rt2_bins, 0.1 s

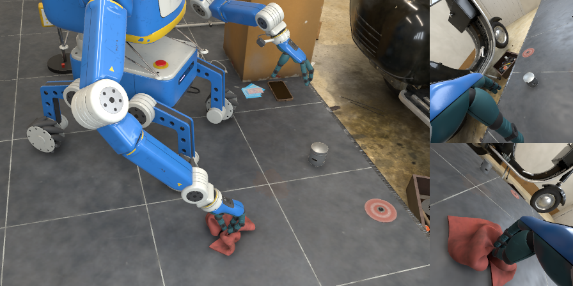R 447 -338 35, -1 0 -100, 88 48 -1, 0, tips 17 38 124, 21 55 127, 4 51 123. L 483 200 238, 0 0 -100, -100 0 0, 96, tips 15 12 123, 21 -106 124, 4 -106 125. Base. Camera 646 -1195 1070, -22 74 -64, 94 33 5

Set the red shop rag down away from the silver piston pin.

0 128 128 128 128 128 128 189 128 127 128 128 131 127 127 131 128 128 128 128 128 128 128 0 128 128 128 128 128 128 128 128 128 128 128 128
